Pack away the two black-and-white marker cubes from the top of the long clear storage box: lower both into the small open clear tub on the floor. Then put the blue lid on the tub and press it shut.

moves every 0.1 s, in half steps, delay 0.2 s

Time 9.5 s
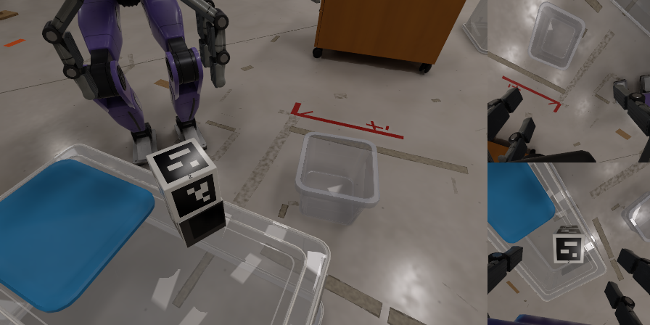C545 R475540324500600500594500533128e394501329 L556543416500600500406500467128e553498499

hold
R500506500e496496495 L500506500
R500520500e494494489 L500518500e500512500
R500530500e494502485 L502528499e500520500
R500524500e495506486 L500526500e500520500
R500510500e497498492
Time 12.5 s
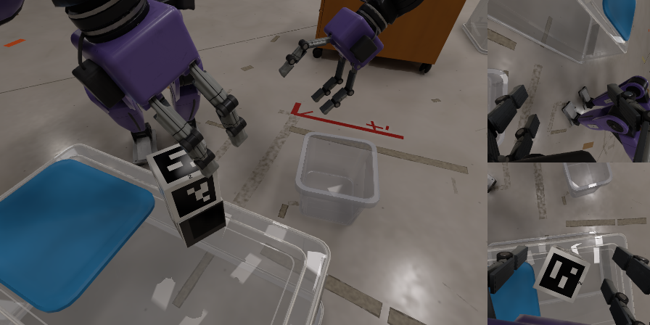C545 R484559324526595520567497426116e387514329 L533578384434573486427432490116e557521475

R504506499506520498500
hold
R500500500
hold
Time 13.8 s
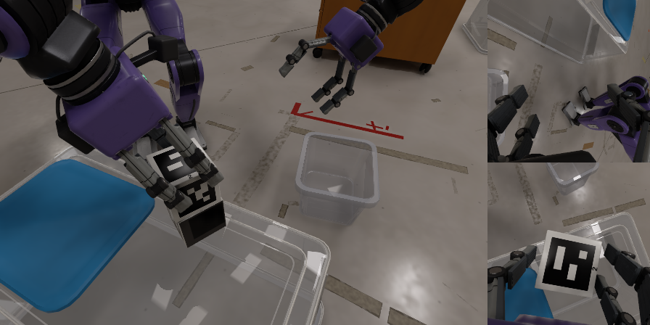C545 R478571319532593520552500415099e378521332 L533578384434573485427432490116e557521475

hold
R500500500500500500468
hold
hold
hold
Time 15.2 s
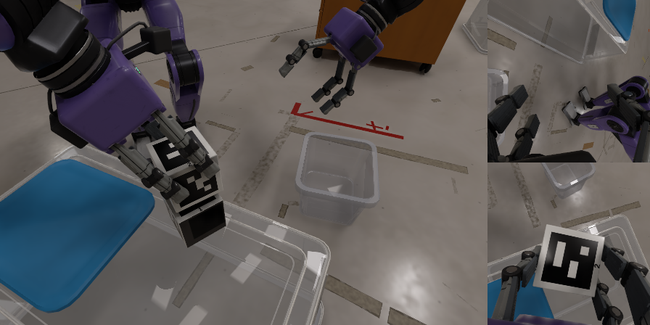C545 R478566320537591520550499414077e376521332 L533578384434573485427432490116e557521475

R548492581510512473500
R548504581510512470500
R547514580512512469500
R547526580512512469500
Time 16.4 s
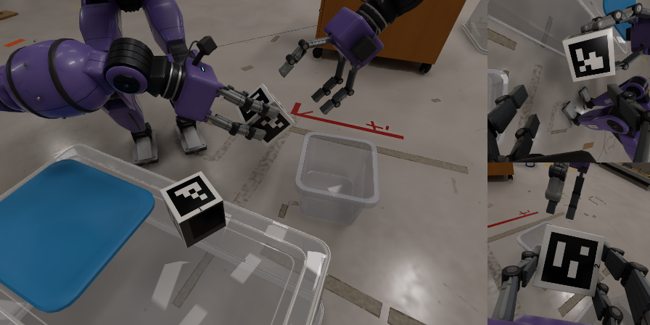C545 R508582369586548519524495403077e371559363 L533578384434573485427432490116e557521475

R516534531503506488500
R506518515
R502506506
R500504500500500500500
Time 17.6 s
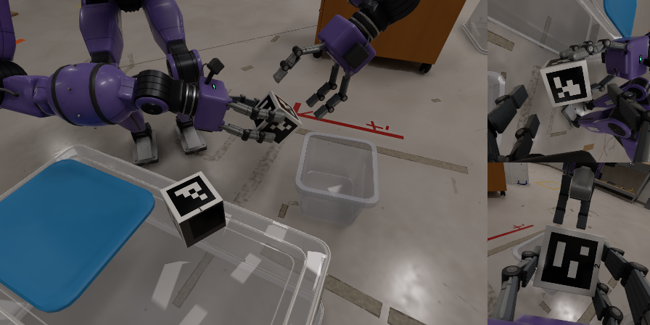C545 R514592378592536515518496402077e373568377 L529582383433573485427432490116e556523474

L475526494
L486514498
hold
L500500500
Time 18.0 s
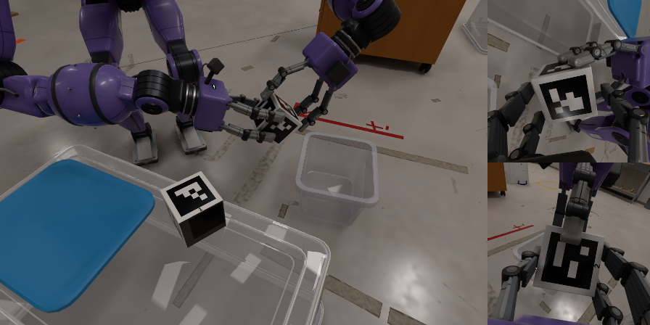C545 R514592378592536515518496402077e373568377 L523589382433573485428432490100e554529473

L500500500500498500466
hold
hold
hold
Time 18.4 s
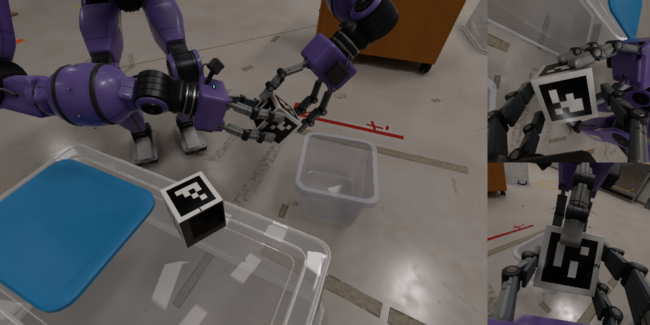C545 R514592378592536515518496402077e373568377 L522589381433573485428432490100e554529473

hold
hold
hold
hold
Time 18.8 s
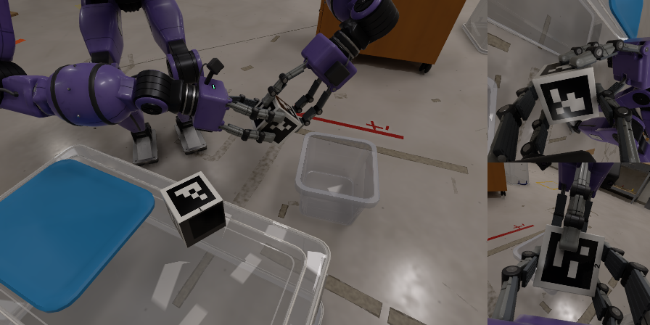C545 R513591378592536515518496402077e372568377 L523589382434573485427432490077e554529473

hold
hold
R503500500500500500523
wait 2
L497500500500502500500
L500500500
hold
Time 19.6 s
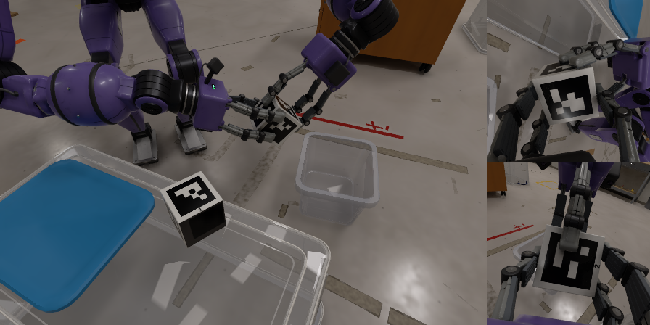C545 R514591378592536515518496402083e373568377 L522589382434573485427432490077e554529473

R488496497e486494495
R468488494e467488492
R448480487e446482488
R433472480e433474480
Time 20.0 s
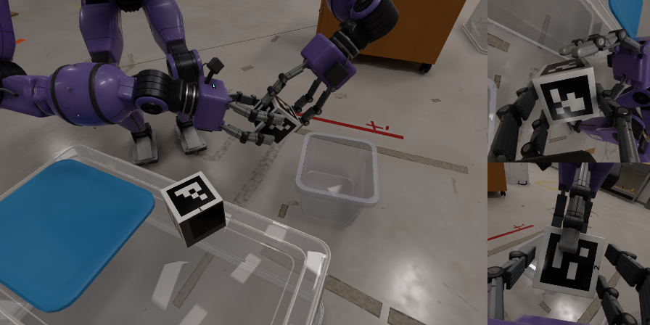C545 R513591378592536515518496402101e372568377 L522589382434573485427432490077e554529473

R438470464498498507504e443462460 L509506506499502496500
R457474450493492518500e477452435 L526516515500506490500
R479480438492486526506 L549528529501510482500
R492482426490484530500 L566540538501514474500
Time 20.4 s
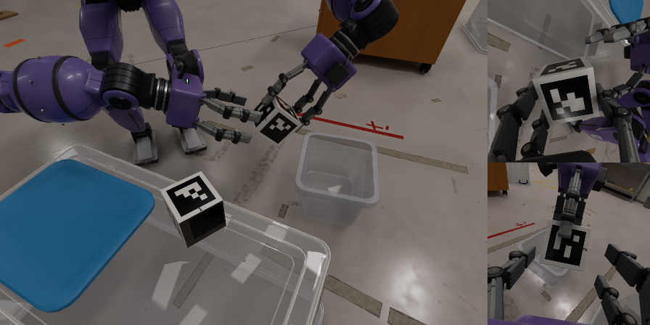C545 R500586373591538515518495402101e359562372 L523590382434574486426433491077e554528473

R496482421490484533508 L575544544499516468500
R497482420490484533500 L580548547500518467500
R497482420488484531500 L580546547500518467500
R496482418488486531500 L580548547500518467500
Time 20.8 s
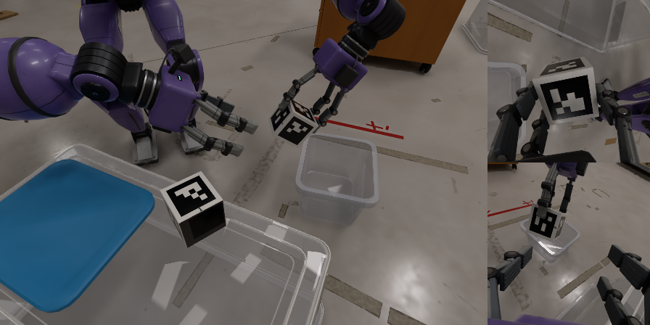C545 R497582360581555520528493404108e364549354 L534596388445583490417444497077e556524475

R492484419487486532504 L580546547500518467500
R487490422487486532500e555454464 L579546546500518467500
R480498430488486531500e552468476 L580546547500518467500
R472506439490484533500e545466476 L580546547500518467500
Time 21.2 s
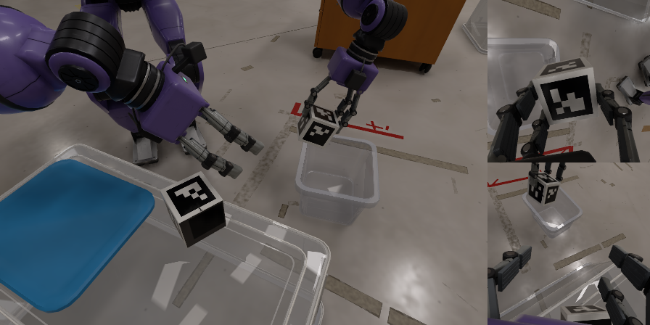C545 R495578340561576523542494409113e374535340 L554608400468595497406469511077e557519478

R467514450490486530504 L572550543502516469500
R470518463491490524500 L560558533500514473500
R476514478493494518500 L540560523498510481500
R488506491496496508500 L520552510
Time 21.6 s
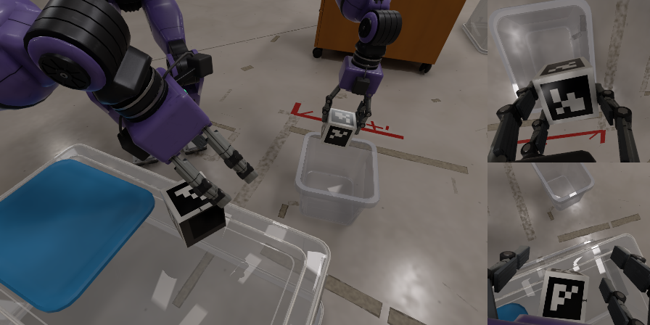C545 R489579327539589523553499415117e384528335 L571619410491600500403492524077e557517481

L507534502500500497500
L501516502
hold
hold
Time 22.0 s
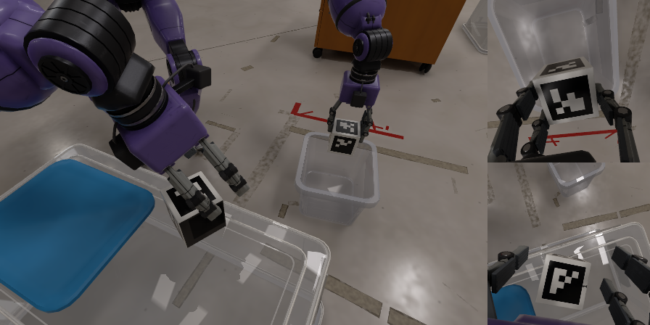C545 R486581324531593521555500417117e385526334 L577630413500600500404500529077e555523480

hold
R488510491500500500497 L499520498
R474522482500500500490 L499542498
R468534477 L500566500
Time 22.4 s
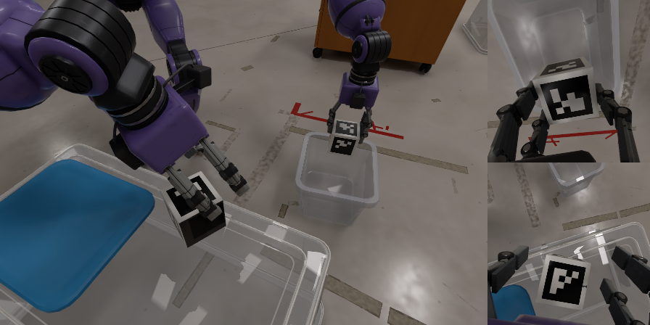C545 R486581324531593521555500417117e385526334 L577630413500600500404500529077e554524480

R469538478500500500484 L502582499
R475536484 L500592500
R486530491 L500592500
R494518495 L500592500
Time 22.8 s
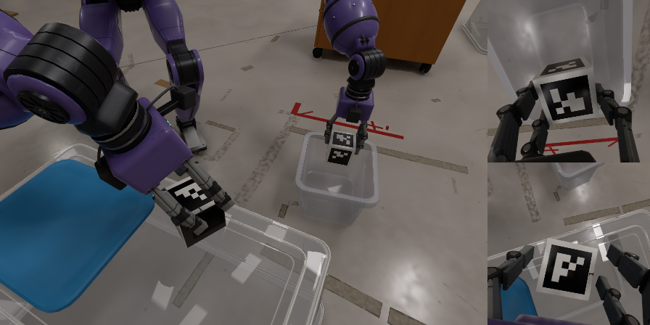C545 R480587320531593521556500417100e381527335 L577644413499600501404499529077e551533476

L499590498
L499578498
L500564500
L503546500
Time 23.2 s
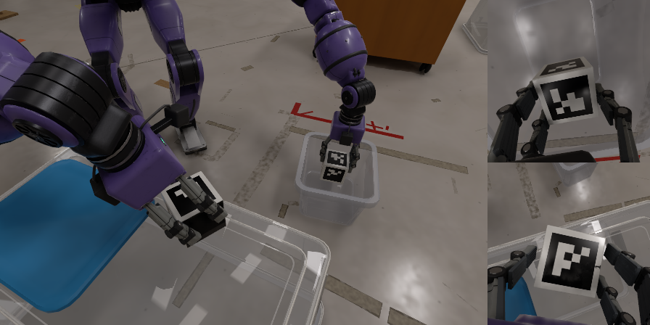C545 R478592318531593521556500417098e380529336 L577664413499600500404499529077e543547466

L502530499
L502520499
L498518501
hold
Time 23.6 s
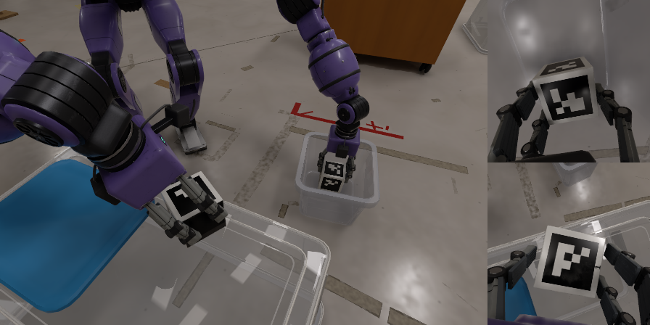C545 R478591318531593521556500417098e380529336 L577675413499600500404499529077e538554457

hold
R500500500500500500468 L498502501500500500519
hold
hold
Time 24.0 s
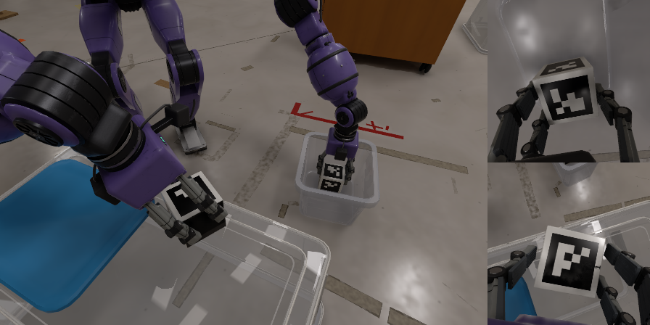C545 R478591318531593521556500417098e380529336 L577677413500600500404500529077e537555455

hold
hold
hold
hold
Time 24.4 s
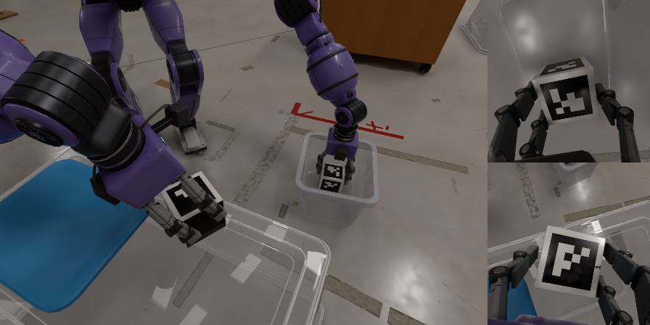C545 R478591318531593521556500417087e380529336 L577677413500600500404500529086e536555455

hold
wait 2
R500486500500502497500 L502476499
R502472503502502493500 L502450499
R509462516505506486500 L503422500
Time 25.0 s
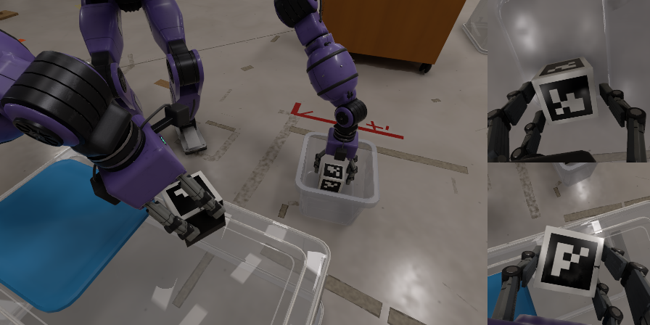C545 R478591318531593521556500417077e380529336 L577677413500600500404500529096e536555455

R520464533508510481500 L498404501
R528476551509510478500 L500394500
R535486561508510477500 L497392500
R537494562508510477500 L490394493
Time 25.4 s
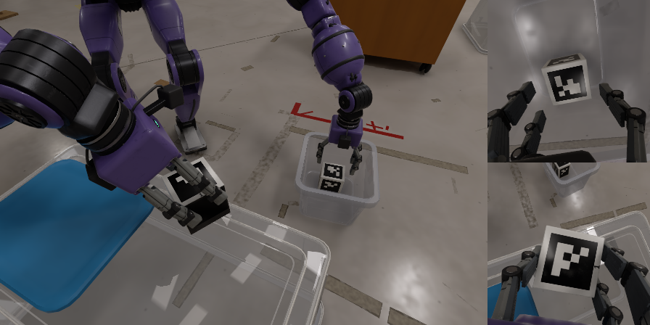C545 R480585322540589522551498414077e376529336 L577662413501600500404501529096e544546468

R535494556508510477500 L480396487499498506503
R532498556509510478500 L468402481499490518500
R533502558510510477500 L458406474497484530506
R534504559509512476500 L448412467495482534500
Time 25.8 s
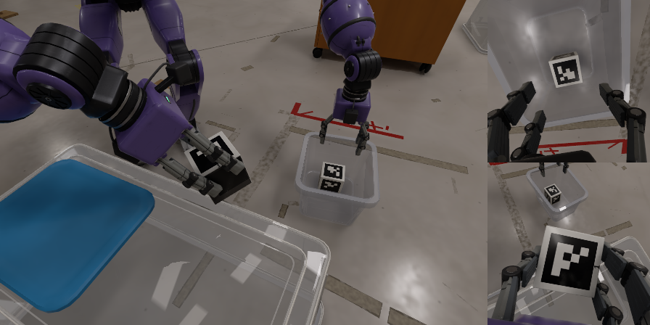C545 R488582335556579523544494410077e371536341 L575639411500600500404500528096e552531478

R535506561508512477500 L440416463495482534509
R538510564508510477500 L438416461495480534500
R536512565508510477500 L437418459495480534503
R537514567508510477500 L436418461495480534500
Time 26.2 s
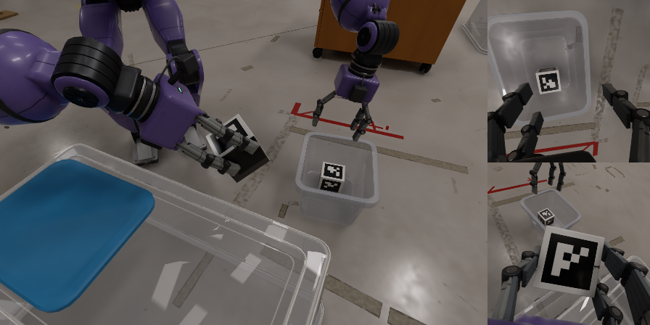C545 R496583348571567522535493407077e369546349 L564619405479598495403480516105e555523480

R537516567508510477500 L436416461496482535503
R537518567507510480500 L437416459496482535500
R536520565508510481500 L436416458495482534503
R533518558507510482500 L438420461496482531500e498500504
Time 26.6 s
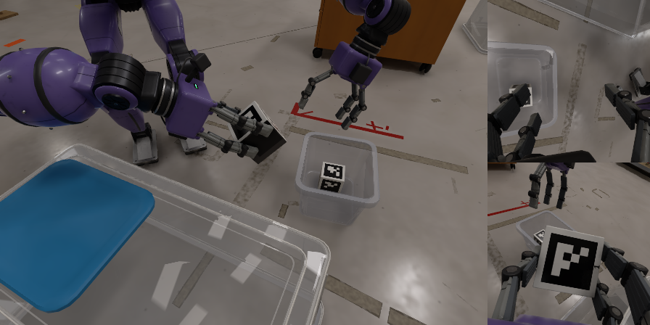C545 R504586362583552520527494404077e369557361 L550601397458590488409458503111e555520482

R527518550505508484500 L442424463496482531500e498502504
R520514537503506488500 L456440471496486525500
R514510525503504490500 L470460480496490518500
R507504512 L484478489497494510500
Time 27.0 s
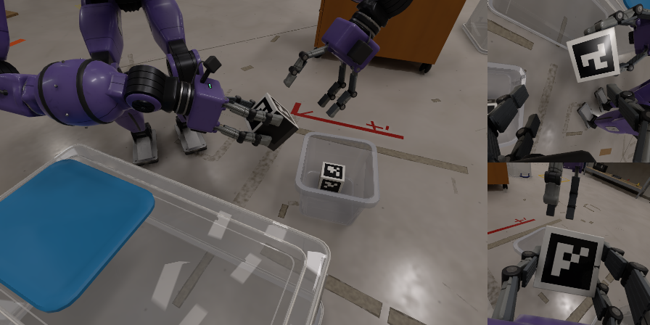C545 R512590375590539516520495402077e372567375 L537584388441578479421439493114e555520482

hold
R500498500
R500498500
L498502497
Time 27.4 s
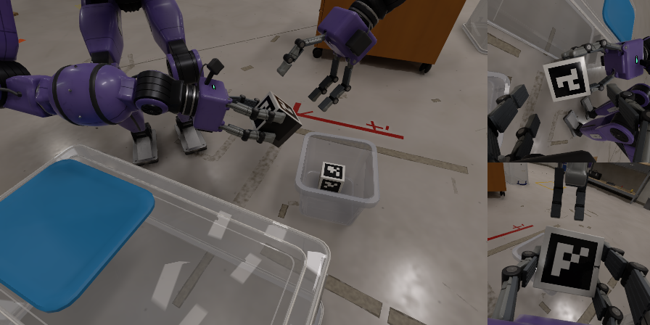C545 R514592378592535515518496402077e373569379 L532578386436573475427432490114e555521483

L487514492
L474528489500500500493
L466538488
L462540486500500500485
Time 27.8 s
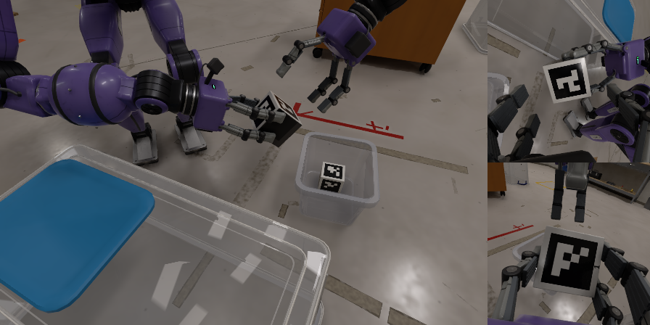C545 R514591378592535515518496402077e373569379 L531580385436573475427432490115e554522482

L468534487
L476526491
L486516495
hold
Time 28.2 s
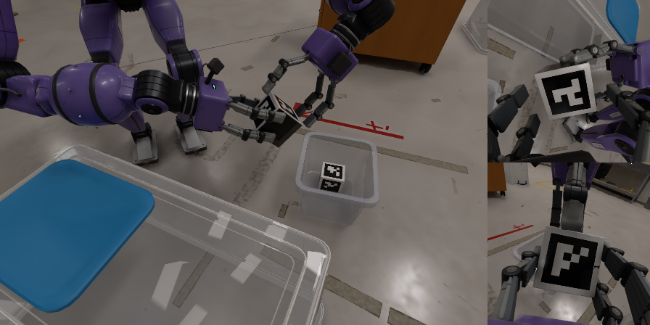C545 R514591378592536515518496402077e373569379 L524588382436573475427432490111e553527480

hold
L500498500500500500467
hold
L500500500
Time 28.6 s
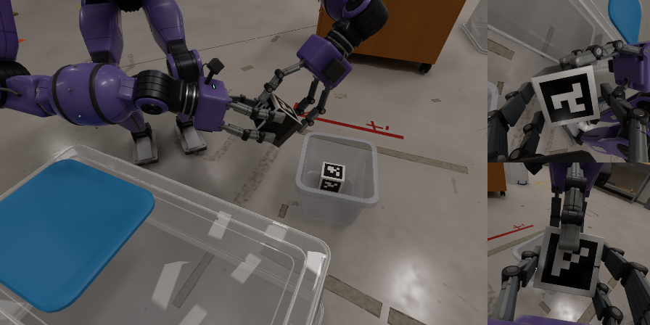C545 R514591378592535515518496402077e373569379 L522590382436573475427432490100e552529479

hold
hold
hold
R501500502500500500523
hold
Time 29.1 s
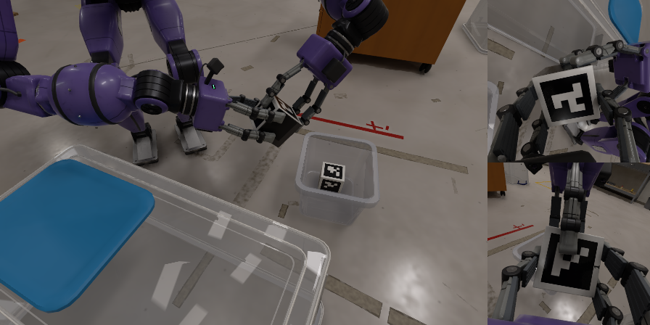C545 R513591378592536515518496402077e373569379 L522590382436573475427432490077e552529479

hold
hold
hold
hold
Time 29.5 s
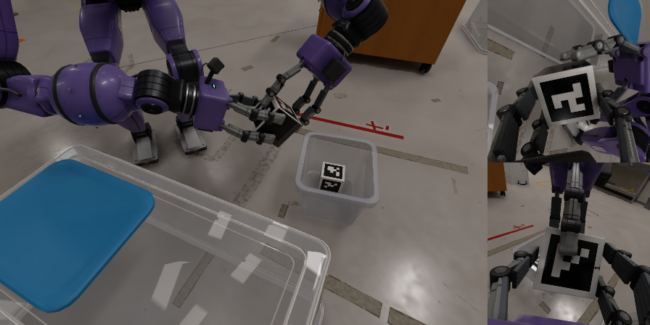C545 R514591378592536515518496402092e373569379 L522590382436573475427432490077e552529479

R488496497
R468488494
R447480489500500500496
R425474483
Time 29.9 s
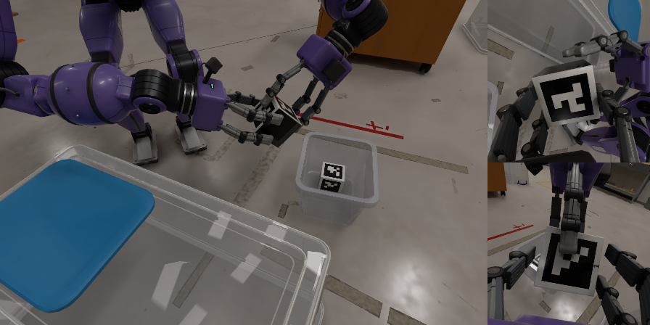C545 R513591378592536515518496402101e372569379 L522590382436573475427432490077e552529479

R419472475499502506492 L510506503499502496500
R426478475499502516500e441470484 L529518508500508487500
R438484471499502526493 L548532511500512480500
R445492466498504531500 L562540513500516473500
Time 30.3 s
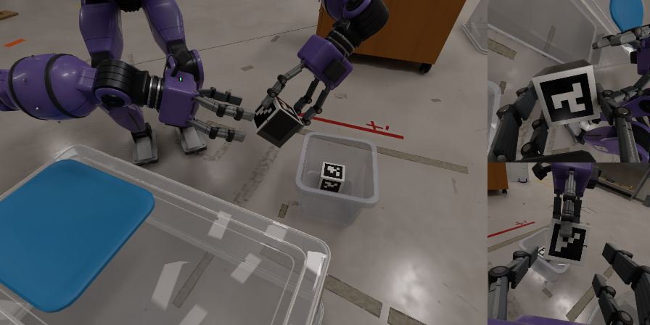C545 R496585374591539514517496401093e358565378 L524591382437574476425434491077e552529479

R440498463498506534495 L568546517502518469500
R429502455499504536500 L572546516500516467500
R419504448498504534496 L570546517500516467500
R414506445497504532500 L572544519500518467500
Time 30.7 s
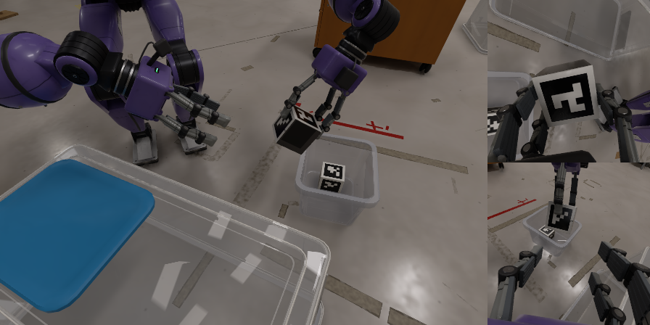C545 R482584367580559510514499401082e351559373 L537600385451585483413451501077e555526476

R414508445497504532495 L572544516500518467500
R417508445498504534500 L571544515500518467500
R419508448499504536495e476444458 L572546516500518467500
R420506450498506537500 L570546517500518467500
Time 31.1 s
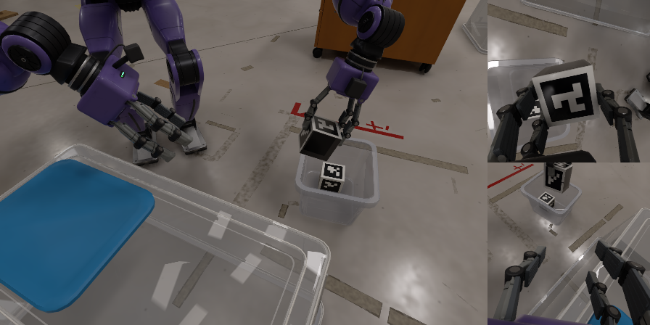C545 R464585355564577507511500401073e342549365 L553610389471595488405473514077e556523474

R419506448498506537494 L564550515500516470500
R417508449498504537500 L551556512498512474500
R417508449498504537495 L533556508500508483500
R419508448498506537500 L516550505
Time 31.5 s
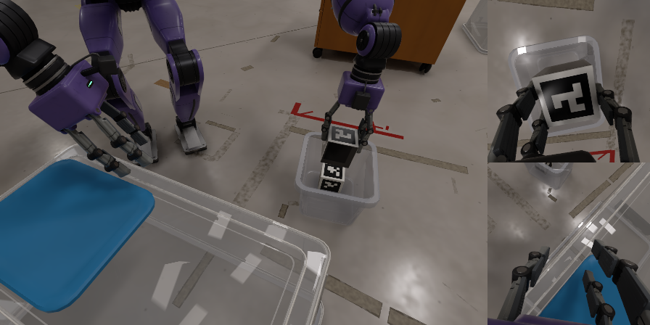C545 R446586345542591504507501400062e337538358 L568621392492599490404494526077e556524473

R419512448498506537495 L506534501
R419516448498506537500 L500516500499500498500
R430518457498504531500
R449518468499502526500
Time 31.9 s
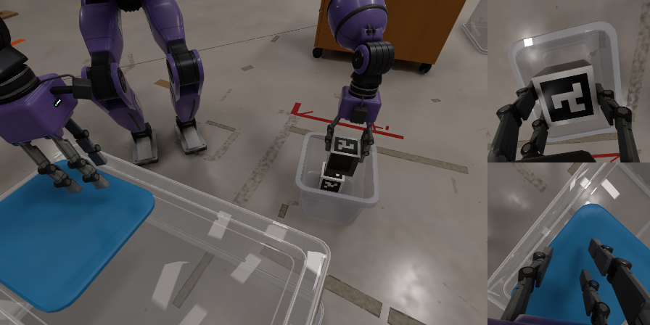C545 R428589334516599501503501400053e336529353 L571631393497599491404499529077e554529471

R468516481499502518500
hold
R497502500498500501497
hold
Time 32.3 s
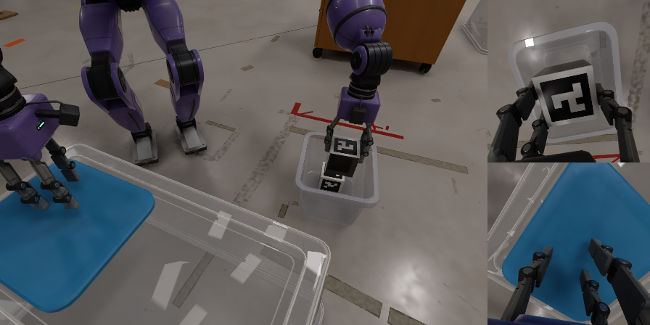C545 R418592328500600500500500400053e336527351 L571631393497599490404500529077e554530471

hold
hold
hold
hold
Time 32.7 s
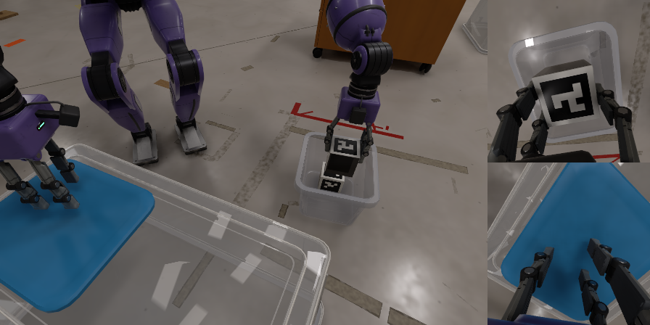C545 R418592328500600500500500400050e336527351 L571631393497599490404500529077e554530471

L500520500
L500542500
L500568500
L500582497
L499592498
